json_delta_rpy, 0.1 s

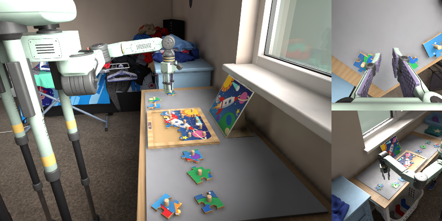R 604 330 76, 0 -1 -100, -70 -72 1, 26. Base. Camera 472 -826 452, 9 91 -41, 99 -11 -3

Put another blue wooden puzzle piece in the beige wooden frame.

{"arm": {"position": {"x": 2.2, "y": 22.3, "z": -1.8}, "rotation": {"roll": 0.0, "pitch": -0.1, "yaw": 0.6}}}
